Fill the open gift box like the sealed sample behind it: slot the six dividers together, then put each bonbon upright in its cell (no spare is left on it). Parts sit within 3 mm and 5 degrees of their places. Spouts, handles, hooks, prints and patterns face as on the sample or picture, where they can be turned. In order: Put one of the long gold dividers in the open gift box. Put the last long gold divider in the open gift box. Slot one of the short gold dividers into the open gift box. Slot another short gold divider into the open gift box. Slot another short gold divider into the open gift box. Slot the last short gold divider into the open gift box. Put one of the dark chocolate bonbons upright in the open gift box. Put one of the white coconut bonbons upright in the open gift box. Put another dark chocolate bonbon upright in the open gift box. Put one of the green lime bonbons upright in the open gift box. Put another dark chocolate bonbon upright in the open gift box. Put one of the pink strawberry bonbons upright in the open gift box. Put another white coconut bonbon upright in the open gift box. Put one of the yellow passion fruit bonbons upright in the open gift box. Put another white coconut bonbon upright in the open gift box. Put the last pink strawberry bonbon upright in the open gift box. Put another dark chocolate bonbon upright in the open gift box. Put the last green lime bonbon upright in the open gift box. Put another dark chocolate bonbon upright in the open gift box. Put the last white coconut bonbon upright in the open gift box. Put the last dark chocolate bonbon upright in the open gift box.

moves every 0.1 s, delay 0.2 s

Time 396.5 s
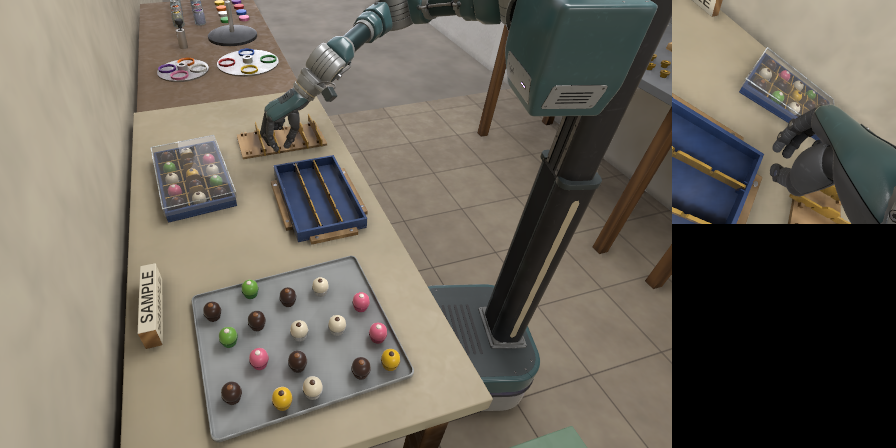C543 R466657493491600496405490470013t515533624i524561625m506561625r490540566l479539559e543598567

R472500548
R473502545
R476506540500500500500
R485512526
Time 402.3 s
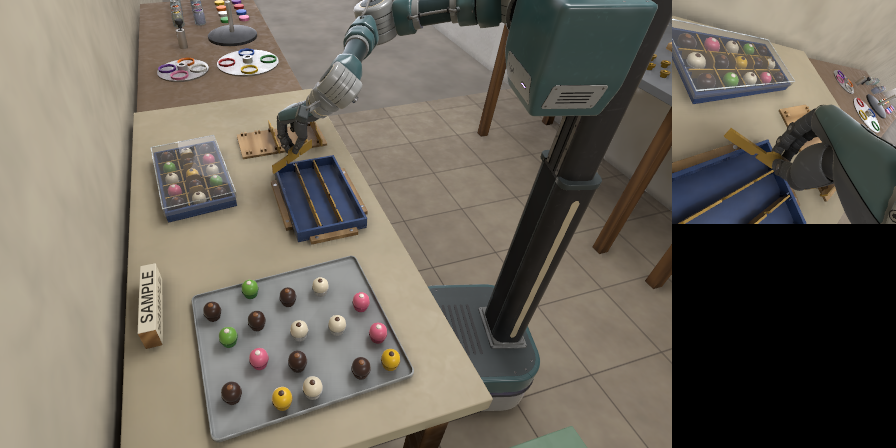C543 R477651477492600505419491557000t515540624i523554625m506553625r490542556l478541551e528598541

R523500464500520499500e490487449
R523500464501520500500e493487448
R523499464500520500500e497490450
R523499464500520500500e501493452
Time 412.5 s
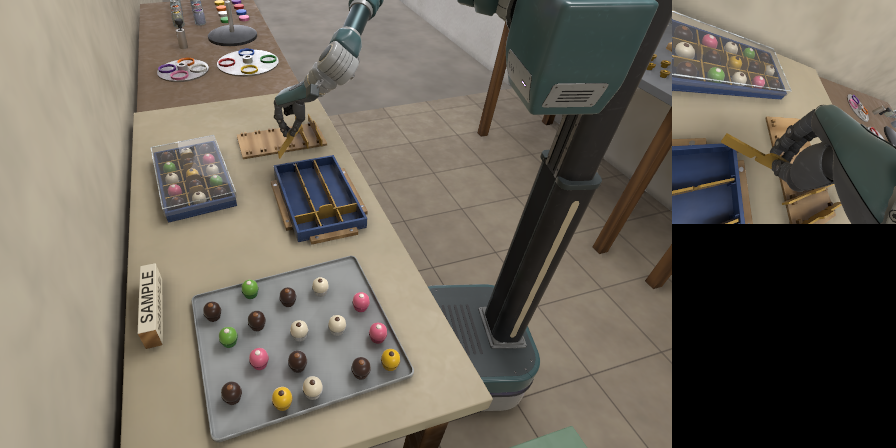C543 R472651498491600503406491532000t515539624i524552626m506552625r490542556l478542551e532575558

R517500467500520500500
R517500468500520500500
R517500468500520500500e488508456
R517500468501520499500e490501454
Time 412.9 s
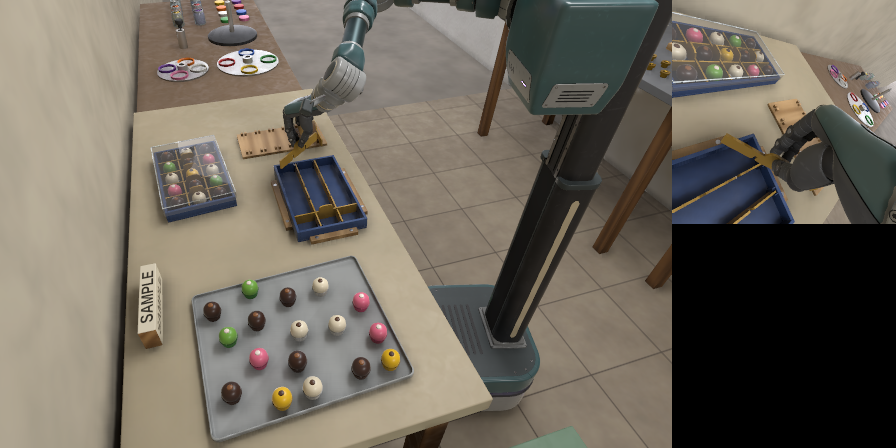C543 R479651484493600505421491560000t515539624i524552626m506552625r490542556l478542551e525579542

R517500467501520500500e492497453
R517499468500520500500i498493497m500495498r500501499e494493451
R517500468500520500500e497491452
R516502470500520499500e500492455
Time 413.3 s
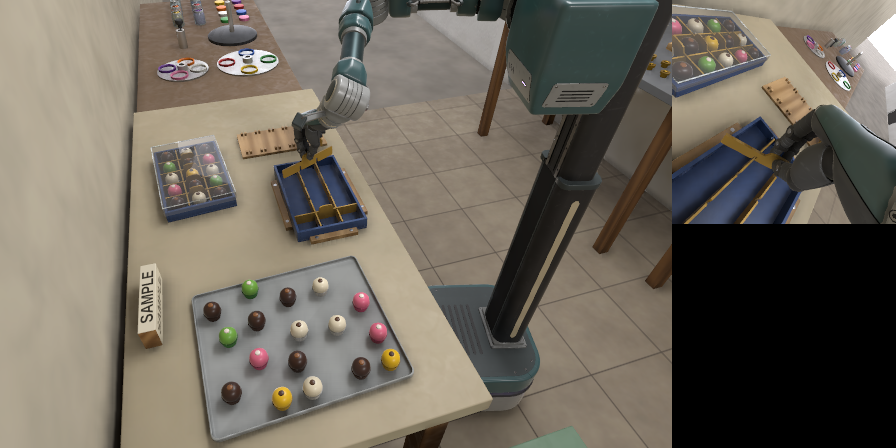C543 R486651471495600507440491580000t515539624i524552626m506552625r490542556l478542551e521580524

R515509471500518499500e502505457
R512516478500514500500e504521473
R507519488500507500500e504530488
R502515497e503525498
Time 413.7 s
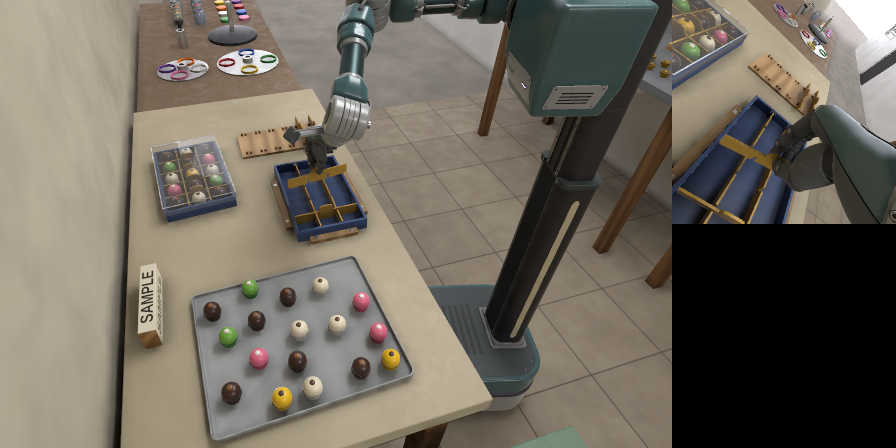C543 R491652460497600508462491592000t515539624i524551625m506553625r490543556l478542550e520578506

R501510500500500500500e501512498
Re500502499
hold
hold
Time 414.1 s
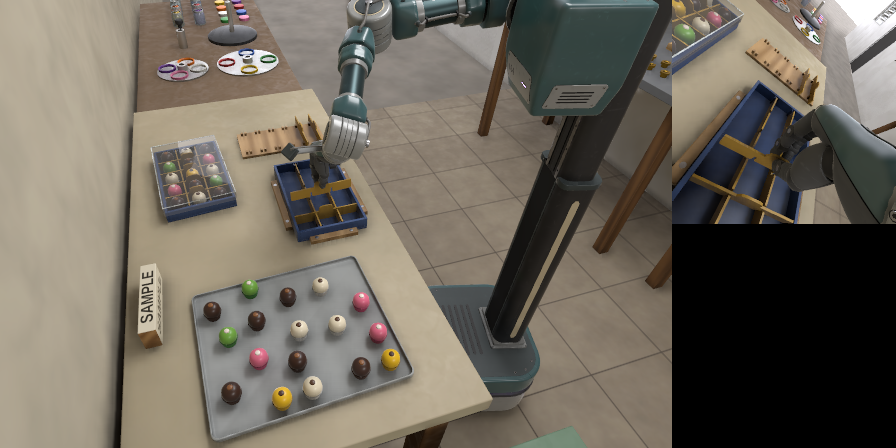C543 R493658456498600509470491595000t515539624i524551625m506553625r490543556l478542550e521587502

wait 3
R501500500
hold
hold
R500501500500502500500
R500502501501504500500e502510500
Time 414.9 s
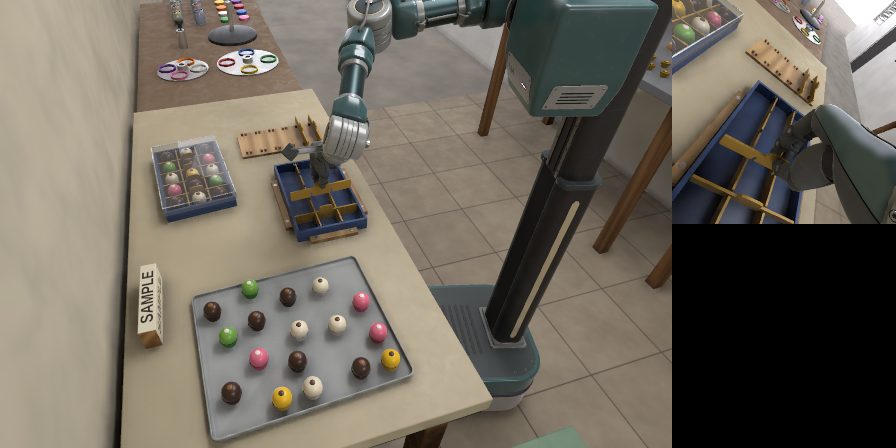C543 R493659456497600509470491595000t515539624i524551625m506553625r490543556l478542550e521587503

R499503501501504500500e502513498
R499504502501504500500e502513498
R499506501501503501500e502512496
R501509500501503501500e503513496
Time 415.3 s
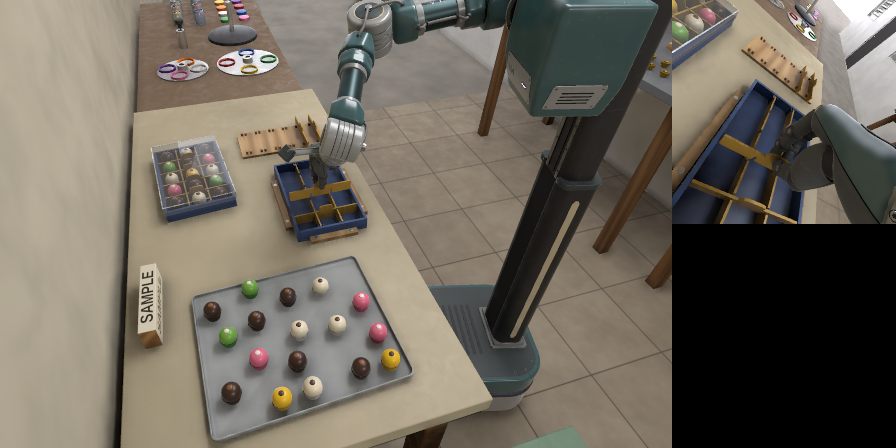C543 R493660456498600510475490596000t515539624i524551625m506553625r490543556l478542550e522590502

R501512499e504515497
R501514500e504515498
R501515501e503512498
R501514500e503511498
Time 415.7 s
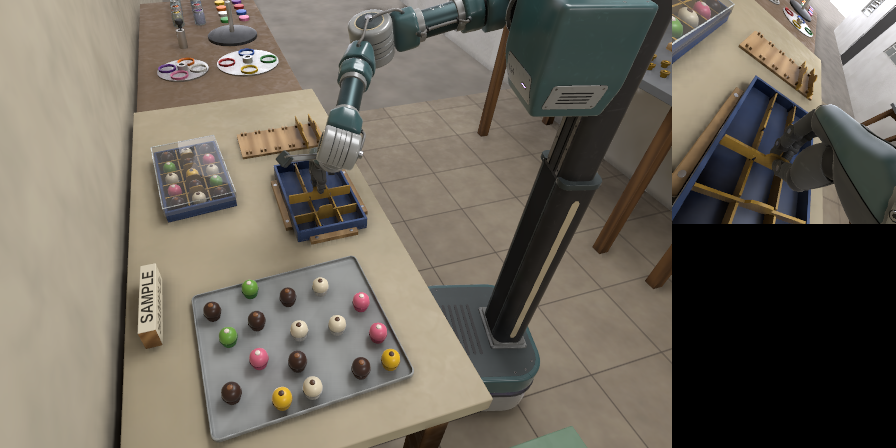C543 R492663457498599511478489597000t515539624i524551625m506553625r490543556l478542550e523595501

R501509500e502507499
Rt503513496m500494497e501503499
hold
hold
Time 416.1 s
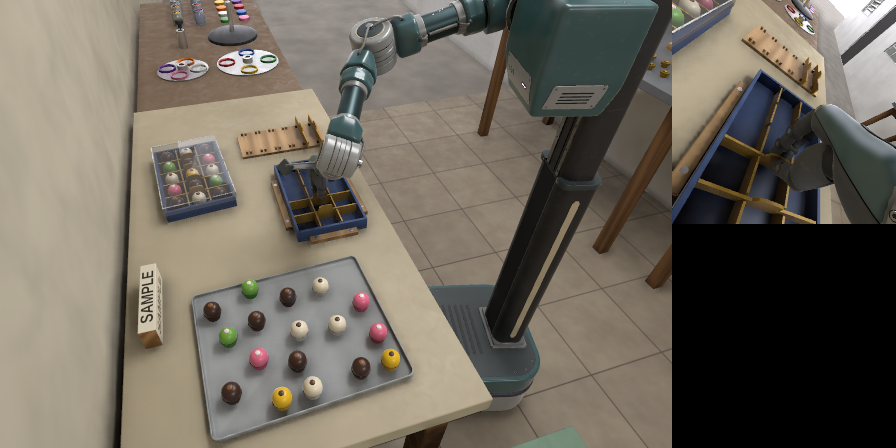C543 R493667457498599511478489597000t515539623i524551625m506553625r490543556l478542550e524599501

hold
R501501500t501506498i499496499m499497499
R501500500t500499500i500499500m499500500
Ri500501500m500501500
R501499500t500499500i500502500m501502500
R501491500t500499500i500503500m501502500
R501481501500499500500t500498500i500503500m500503500
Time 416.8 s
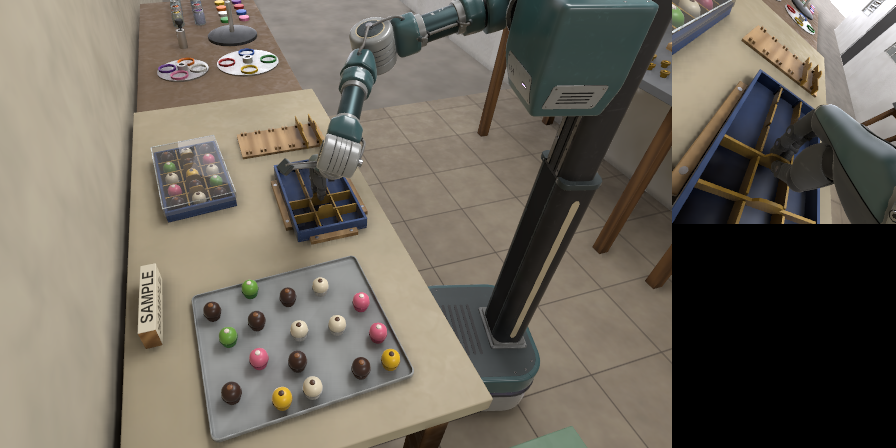C543 R493668457498599511478489597001t515537624i524552626m507554625r490543556l478542550e524599501

R499473508500495500500t500495500i500507500m500506500r500499504l500499503e492473511
R498472516500489500500m499505500e490461520
R496480525500484500500t500498500r500498507l501498506e491456527
R496492530500481499500l500499503e495461531
